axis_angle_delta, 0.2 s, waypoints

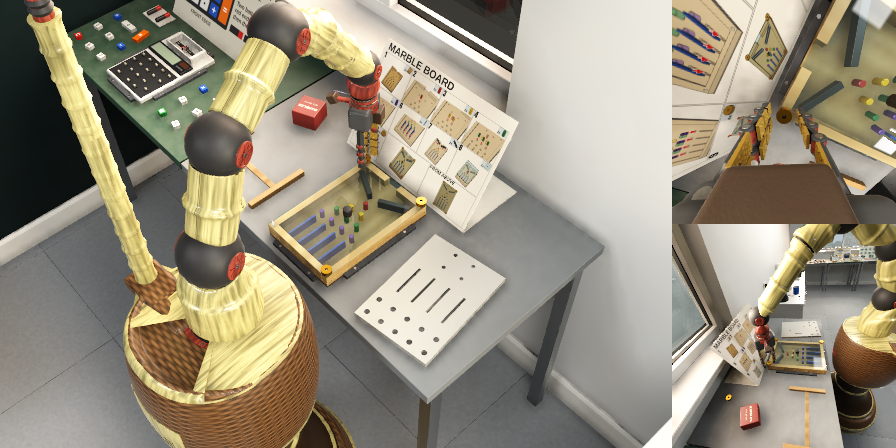R 606 162 65, 0 0 -100, -91 -42 0, 41. Camera -386 -840 1499, 42 48 -77, 71 -70 -5

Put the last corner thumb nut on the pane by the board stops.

position: 0.0 0.1 0.3; rotation: -0.27 0.96 0.13 0.1
